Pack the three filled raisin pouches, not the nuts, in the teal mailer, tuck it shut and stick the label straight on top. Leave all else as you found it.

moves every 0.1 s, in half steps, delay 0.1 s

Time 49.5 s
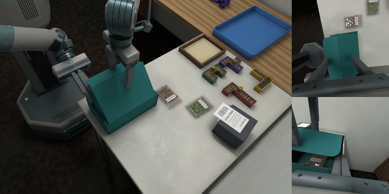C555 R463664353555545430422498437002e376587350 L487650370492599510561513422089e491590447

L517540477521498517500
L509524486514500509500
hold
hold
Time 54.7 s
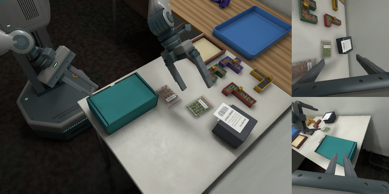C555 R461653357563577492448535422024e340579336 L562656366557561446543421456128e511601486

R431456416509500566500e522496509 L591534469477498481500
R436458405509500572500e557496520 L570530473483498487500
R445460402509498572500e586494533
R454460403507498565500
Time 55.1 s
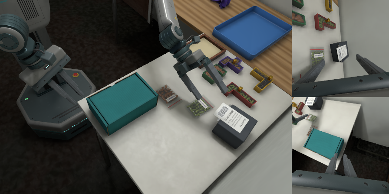C555 R451646341529596496438516423024e346578338 L575661361563551441537414465128e511609483

R461460401506500558500 L496496500499500497500
R469466418504500545500
R481480448
hold
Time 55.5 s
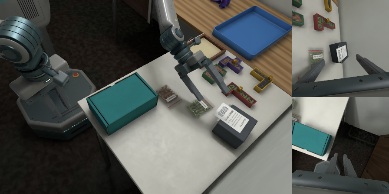C555 R446640327502600501436502423024e361579345 L575661361563550441536413465128e511610483

R492498493
R494498498497502501500
hold
hold
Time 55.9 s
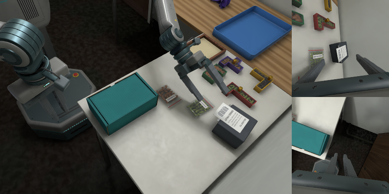C555 R446639326500600500436500423024e362579345 L575661361563550441536413465128e511610483

hold
hold
hold
R494498500 L496494499
hold
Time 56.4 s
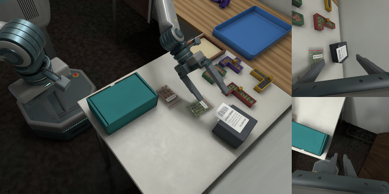C555 R446640326500600500436500423024e362579345 L575661361563550441536413465128e511610483

hold
hold
hold
L516522485500500500460
L535542470500498500460
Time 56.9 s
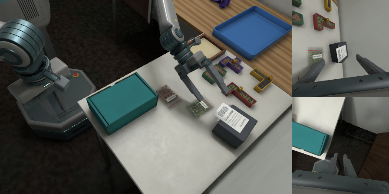C555 R445640326500600500436500423024e362579345 L576661361563550441536413465128e511610482

R496500499 L544550463500498500460
L539532466498500499460
L529508475498500499460
L520490482498500499471
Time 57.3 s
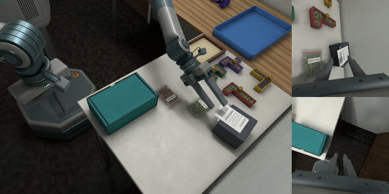C555 R445640325500600500436500423024e362579345 L583669355563550441537413466048e509615473

L509486488
hold
hold
hold
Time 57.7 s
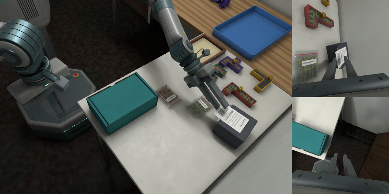C555 R445640326500600500436500423024e362579345 L585667353563550441537413466030e509615470

hold
L496496500500500500470
hold
R497498501
hold
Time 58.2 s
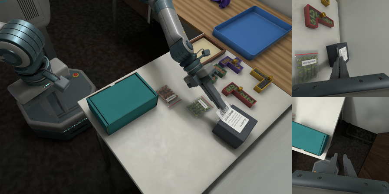C555 R445640326500600500436500423024e362579345 L585667353563550441537413466000e508615470

L495494502
L495482502
L495464502
L494446504
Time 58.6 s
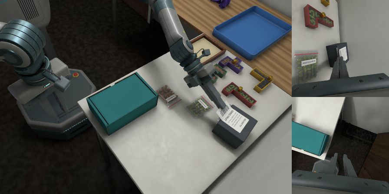C555 R446640326500600500436500423024e362579345 L585666353563550441537413466000e509614470

L491430507
L488410510e495450507
L475394514
L440400518504502501500
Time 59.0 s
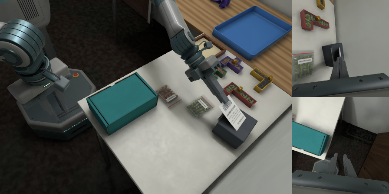C555 R445640326500600500436500424024e362579345 L584654354563550441537413466000e508606473

L398422521506504502500
L368448520505506504500
L355464522505506504500
L351478520507506505500e497464529
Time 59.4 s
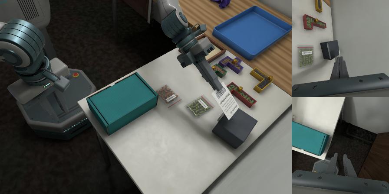C555 R445640326500600500436500423024e362579345 L567641357561552440537414464000e509597482

L347488519506506507500e495464519
L348496517508508507500
L347502519508508507500
L347504519508508507500
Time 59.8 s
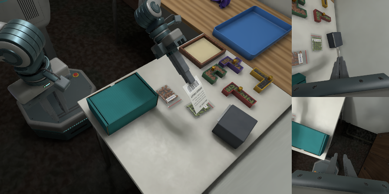C555 R445640326500600500436500423024e362579345 L542639360557556440538417459000e508591486

L347504519508508507500e489474489
L347504519508508507500e486472480
L347506519508508507500e483470472
L345508518506508507500e481472465
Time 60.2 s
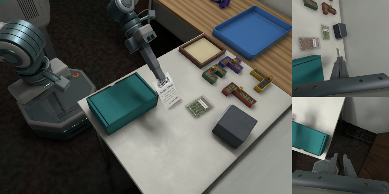C555 R445640326500600500436500423024e362579345 L517640364552560440539420454000e506587485

L348510517506506507500
L361516517505506504500
L383520515
L423518511
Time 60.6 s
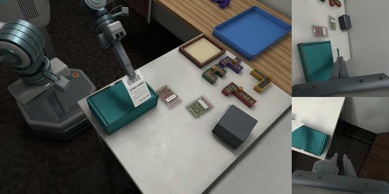C555 R445640326500600500436500423024e362579345 L492642367549563440539423450000e503583478

L462510505
hold
hold
hold
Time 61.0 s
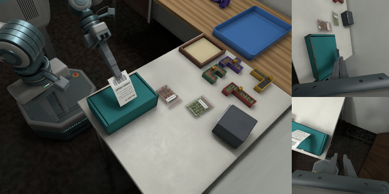C555 R445640326500600500436500423024e362579345 L485644368548564440539423450000e502582475

hold
hold
hold
L499498502
